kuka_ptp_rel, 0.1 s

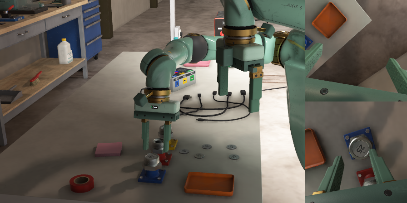R joints 109 13 -91 64 -116 97 -30, 644 -48 88, 13 15 -98, 78 -63 1, 44. L joints 138 30 -99 80 164 -129 97, 541 174 272, 0 0 -100, 0 100 0, 110. Torso joints 221. Camera 1031 934 582, -34 -88 -33, -93 37 -4

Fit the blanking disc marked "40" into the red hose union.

R: PTP_REL {A1 0.96, A2 2.55, A3 -0.65, A4 5.46, A5 0.22, A6 1.07, A7 -1.15}
